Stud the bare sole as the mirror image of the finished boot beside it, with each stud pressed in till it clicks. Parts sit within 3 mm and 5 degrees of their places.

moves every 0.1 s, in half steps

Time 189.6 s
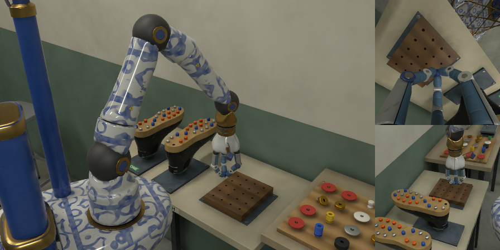C528 R525690515500600500411500545007t500488646i510506646m490506646e475570491

R448430535
R442434537
R439440539
R434446542
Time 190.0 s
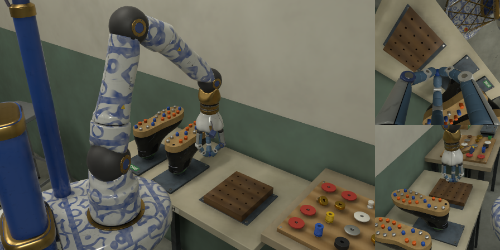C528 R512675524500600500411500545007t500488646i510506646m490506646e463564485

R432454545
R427462546
R424474550
R422488551
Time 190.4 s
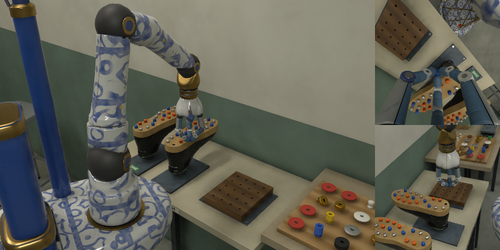C528 R498669533500600500411500545007t500488646i510506646m490506646e455561480

R429500547
R439510541
R456520529
R476522515
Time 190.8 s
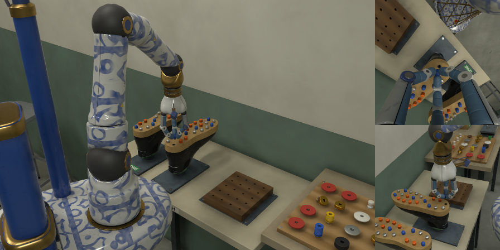C528 R484671542500600499411500545007t500488646i510506646m490506646e453562483

R490514506
hold
hold
hold
hold
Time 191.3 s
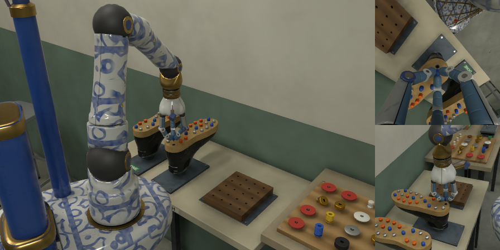C528 R483672543500600500411500545007t500488646i510506646m490506646e453562484

R500512500
R500524500
R500524502
R500518500
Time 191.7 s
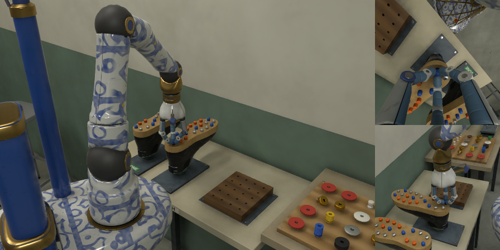C528 R483676543499600500411500545007t500488646i510506646m490506646e454563487

hold
R500502500
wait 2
R500502500t500504498i495497497m505497497
Rt500501500i499500500m501500500
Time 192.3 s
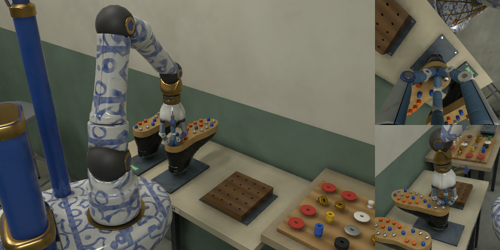C528 R483678543500600500411500545007t500488646i511506646m490506646e454563488

Rt500499500i501500500m499500500
Rt500498500i501501500m499501500
Rt500497500i502501500m498501500
hold
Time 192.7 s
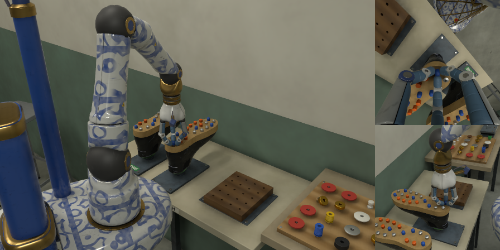C528 R483678543500600500411500545012t500485646i513507646m488507646e454564488

Rt500498500i502501500m498501500
R500498500m498501500
R500488500t500499500i501501500m498501500
R500478500i501501500
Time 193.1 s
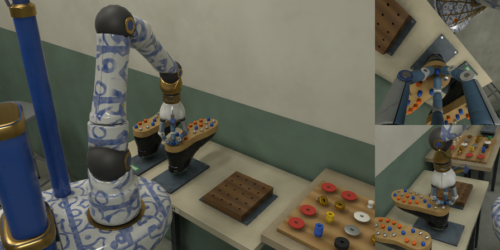C528 R483676543499600500411500545016t500484646i514508646m486508646e454563487

R500484500
Rt500499500
R500500500m499500500
hold
Rt500502500i498499500m502499500
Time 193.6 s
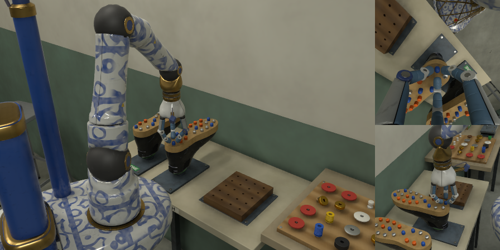C528 R483675543500600500411500545018t500483646i515508646m485508646e453563486

Rt500504500i496498500m504498500
hold
Rt500504500i496498500m504498500
Rt500504500i496498500m504498500
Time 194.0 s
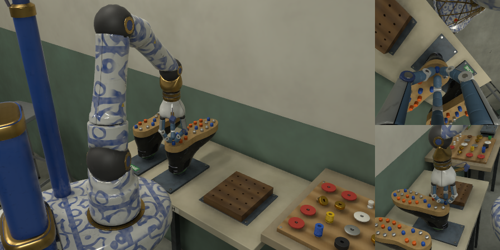C528 R483675543500600500411500545009t500487646i511506647m489506647e453563486

Rt500504500i496498500m504498500
Rt500504500i496498500m504497500
Rt500504500i496497500m504497500
Rt500504500i496497500m504497500
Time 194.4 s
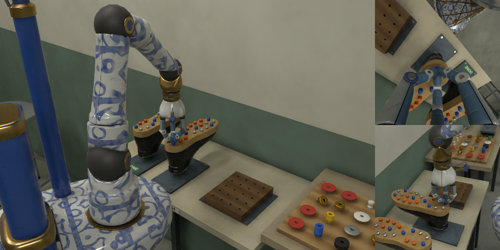C528 R483675543500600500411500545001t500491647i507504647m493504647e453563486

Rt500505500
R500502500t500504498i494497497m506497497
R500512500t500505497i493496496m507496496
R500522500t500505497m508496496
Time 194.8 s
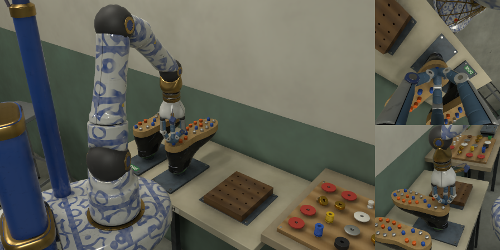C528 R483676543500600500411500545000t500492647i507504647m494503647e454563486

R500528498t500507497i490494495m510494495
R502534500
R502536500
hold
R502536500498500500500
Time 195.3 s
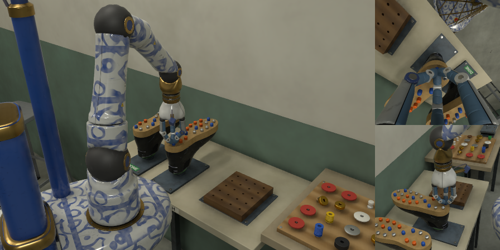C528 R483676543500600501411499545000t500493647i507503647m494503647e454563487

hold
hold
R502510500i490495495m509495495
R502486500t500498499i499500498m501500498
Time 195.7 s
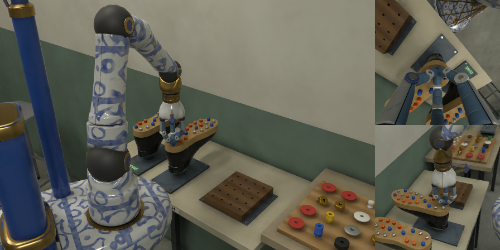C528 R483676543500600500411500545000t500493647i506504647m494503647e454563486

R500462498t500482501i515509500m485509500
R495440495t500474500i525515500m475515500
R487428487t500473500i525514500m475515500
R482422479
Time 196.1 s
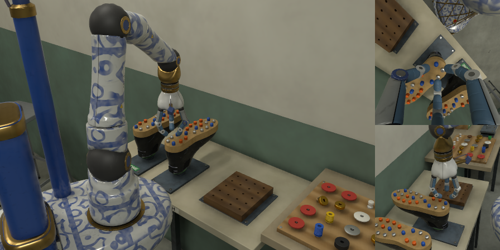C528 R482664541500600500411500545043t500470647i525515647m475515647e452561478

R474424469
R466432463i503502500
R466446463
R469460466
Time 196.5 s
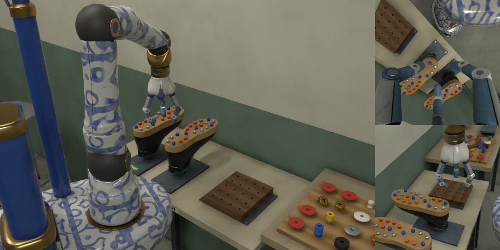C528 R475649534500600500411500545060t500462647i533519646m467519647e448558463

R477474474
R486486482
R494494492
hold
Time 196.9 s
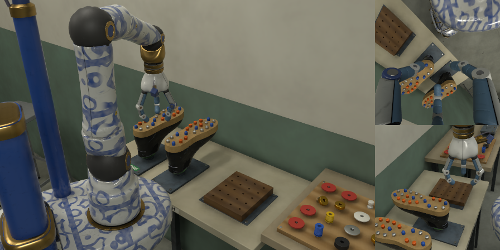C528 R471646530500600500411500545060t500462647i533519647m467519647e447558457

hold
hold
hold
hold
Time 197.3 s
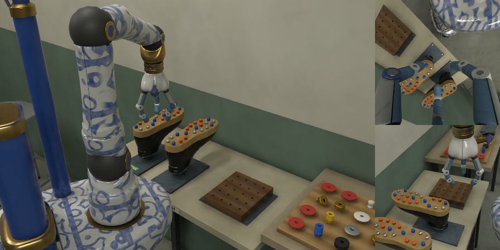C528 R471646530500600500411500545060t500462647i533519647m467519647e447558457

hold
hold
hold
hold
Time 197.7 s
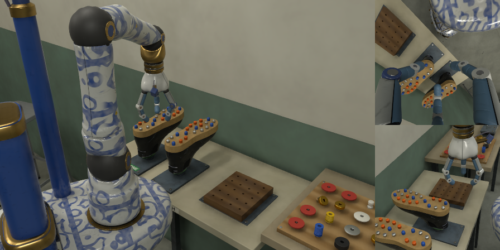C528 R471646530500600500411500545060t500462647i533519647m467519647e447558457

done
